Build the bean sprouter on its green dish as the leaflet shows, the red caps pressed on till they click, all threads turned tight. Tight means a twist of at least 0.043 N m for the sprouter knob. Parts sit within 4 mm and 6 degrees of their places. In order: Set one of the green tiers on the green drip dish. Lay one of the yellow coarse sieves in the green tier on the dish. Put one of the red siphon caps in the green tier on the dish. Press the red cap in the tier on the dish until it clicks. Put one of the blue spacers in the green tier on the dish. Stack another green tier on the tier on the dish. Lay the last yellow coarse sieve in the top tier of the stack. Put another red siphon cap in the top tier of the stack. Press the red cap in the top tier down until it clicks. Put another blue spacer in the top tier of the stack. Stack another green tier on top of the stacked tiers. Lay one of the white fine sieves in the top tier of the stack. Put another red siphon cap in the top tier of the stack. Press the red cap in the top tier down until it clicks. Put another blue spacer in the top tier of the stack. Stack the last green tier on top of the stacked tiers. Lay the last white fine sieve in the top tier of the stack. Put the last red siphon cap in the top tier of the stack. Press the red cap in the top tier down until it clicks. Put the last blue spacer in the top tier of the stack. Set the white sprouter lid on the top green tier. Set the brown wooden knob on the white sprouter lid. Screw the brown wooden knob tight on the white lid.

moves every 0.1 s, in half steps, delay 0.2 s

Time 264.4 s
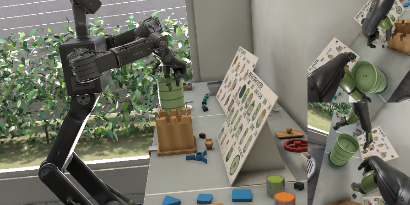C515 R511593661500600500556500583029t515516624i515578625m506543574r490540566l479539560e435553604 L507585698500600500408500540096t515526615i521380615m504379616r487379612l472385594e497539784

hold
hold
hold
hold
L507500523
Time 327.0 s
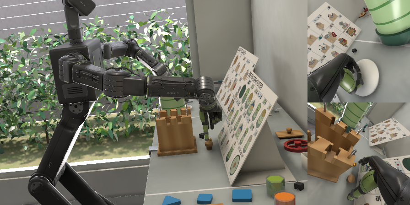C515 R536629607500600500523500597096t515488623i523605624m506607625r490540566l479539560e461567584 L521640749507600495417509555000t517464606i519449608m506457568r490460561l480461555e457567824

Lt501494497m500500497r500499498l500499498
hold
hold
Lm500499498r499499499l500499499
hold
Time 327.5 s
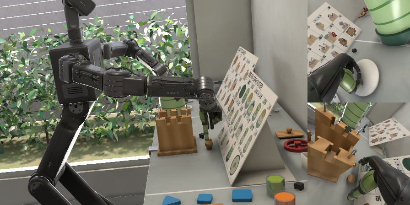C515 R536629607500600500523500597096t515488623i523605624m506607625r490540566l479539560e461567584 L521640749507600495417509555000t517464606i519449608m507456564r491459558l479460552e457567824

hold
R496506499t500516501i500484501m500488500 L497482500m500499500r500499499l500499499
R495514496 L498462499
R495516496t500514500i500486500m500488500 L499440494
R494516498t500512500i500487500m500488500 L496422489
R494518498t500508500i500494500m500488500 L493408479
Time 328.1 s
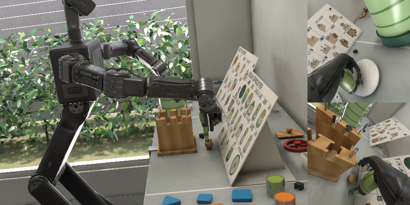C515 R536631607500600500523500597079t515500625i523592625m506597625r490540566l479539560e461568584 L521636749507600495417509555000t517464606i519449608m507455563r490458556l478458551e456565825

R497518498t500507500i500494500m500488500e502506504 L493400469e512462494
R498518499t500505500i500499500m500501500e505502506 L491398465
R498516499t500509500i500496500m500501500r500501498l500500498 L491398465
R497518500t500501500i500499500m500498500r500501500l500500499 L493398467
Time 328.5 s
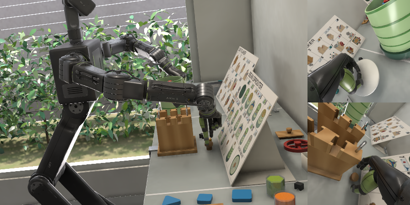C515 R535635606500600500523500597056t515512624i523582625m506583625r490540566l479539560e461569585 L520617745507600495417509555000t517464606i519449608m507455563r490458556l478458550e456559825

R498518503t500503500i500497500m500493500r500501499 L493400467
R499512502t500498500i501500500m501500500r500500501l500500501 L492402468
R497510500t500498500m500499500 L493410467
R497508500i500501500 L488434453
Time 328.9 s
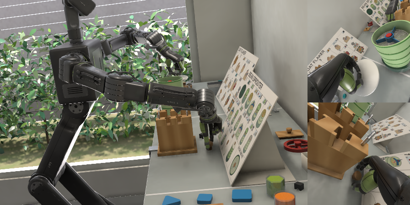C515 R535640606500600500523500597048t515516624i523579625m506581625r490540565l479539559e462571586 L519595737507600495417509555000t517464606i519449608m507455563r490458556l478458550e460550822

R499506502 L486462436e544462456
R499506502 L483480418
R497506500 L481486404
L478490402
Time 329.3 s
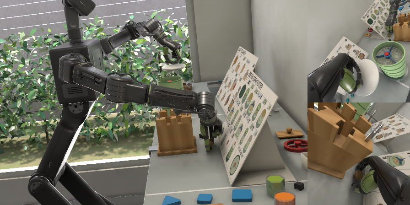C515 R535642606500600500523500597050t515515624i524579625m506580625r490540566l479539559e463572586 L516581727507600495417509555000t517464606i519449608m507455563r490458556l478458550e468542815

L478490407e551468418
L484490429
L490492451
L494496478
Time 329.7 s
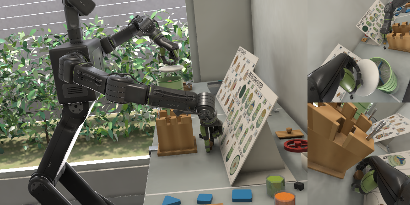C515 R536643606500600500523500597050t515515624i524579625m506580625r490540566l479539559e463572586 L513579708507600495417509555000t517464606i519449608m507455563r490458556l478458550e480535798

Rt500499500 L498498496
L498498503
Rt500498500
hold
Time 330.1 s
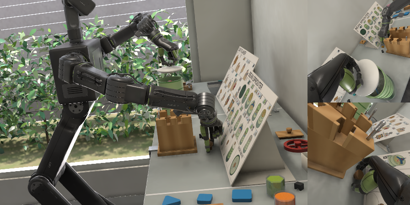C515 R536643606500600500523500597049t515515624i524579625m506580625r490540566l479539559e463572586 L511578698507600495417509555000t517464606i519449608m507455563r490458556l478458550e484533792

hold
L498498503
Rt499499501 L499498504
L499498504
Rt499498501
hold
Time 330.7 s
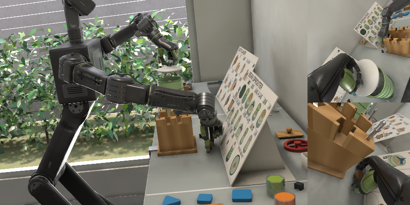C515 R536643606500600500523500597050t515515624i524579625m506580625r490540566l479539559e463572586 L511578699507600495417509555000t517464606i519449608m507455563r490458556l478458550e483533792

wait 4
Rt500498499 L493514499
L490528500
L490534500
L493534499
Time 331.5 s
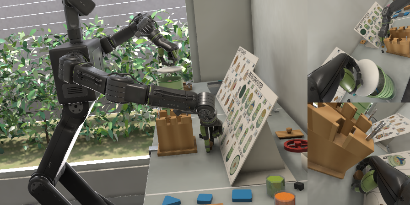C515 R536642606500600500523500597050t515515625i524579625m506580625r490540566l479539559e463572586 L511579699507600495417509555000t517464606i519449608m507455563r490458556l478458550e484534792

L494528501
L496518502
L499514502
Rt499498501 L499512502
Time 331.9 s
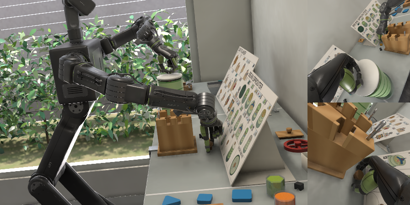C515 R536643606500600500523500597050t515514624i524579625m506580625r490540566l479539559e463572586 L510587699507600495417509555000t517464606i519449608m507455563r490458556l478458550e485538792

L498508503
L496506505
hold
L498506503502500501500
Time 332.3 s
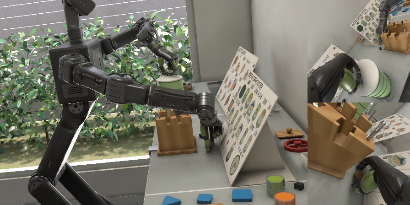C515 R535643606500600500523500597050t515514624i524579625m506580625r490540566l479539559e463572586 L510589699507600494417509555000t517464606i519448608m507455563r490458556l478458550e486539792

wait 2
Lt502496498i501504498
Rt500497500 Lt500499499i500502499
Lt500501500i500499500
Lt500504501i500497500
Lt500506502i500495500
Lt499511500i498484500m500501505r500500503l500501503
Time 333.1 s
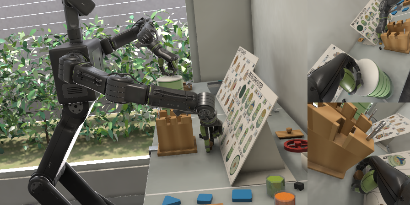C515 R536642606500600500523500597050t515514625i524579625m506580625r490540566l479539559e463572586 L510590699507600495417509555000t518464605i519448607m507455563r490458556l478458550e486539792

Lt499513502m500502507r500501504
Lt499514503i498491500m500502507r500500505l501502506
L499498502t499511502i499499500m500500506r500500504l500501503
L499480502505500504500r500500504
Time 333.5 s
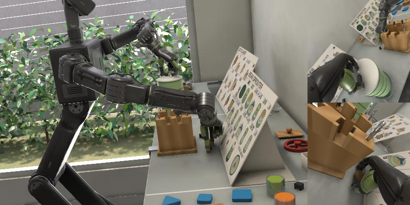C515 R536643606500600500523500597050t515514625i524579625m506580625r490540566l479539559e463572586 L510590699507600495417509555013t517473604i518434607m507456567r490458559l478459553e486539792

L499462502507500508500m500500503r500500502l500500502e495468491
L500452500505500509500t501495500r500500502
L500458500504500508500t502491499
L497474500t501492499r500501501l501500502
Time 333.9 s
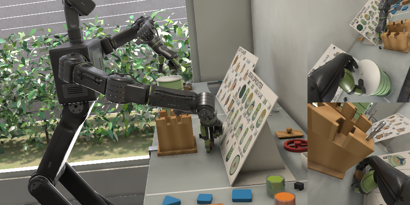C515 R536643606500600500523500597050t515514625i524579625m506580625r490540566l479539559e463572586 L510586699504600498417504555024t516483607i517433607m507456573r490458563l478460556e485536791

L497490500502500501500t500495500r500501501
hold
L499498502r500501501
R497500500t500504500i500495500m500495500 L498496506
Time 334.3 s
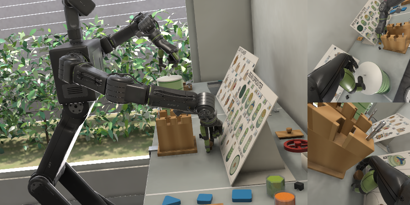C515 R536643606500600500523500597050t515514624i524579625m506580625r490540566l479539559e463572586 L510580699500600500417500555015t517475606i517433607m507457574r490459565l479461559e485533790

R497486500t500505500 L502488524
R499472502i500495500m500495500 L506478545
R498474503t500504500i500496500m500495500 L509464570
R496488505t500504500i500496500m500495500 L510456589
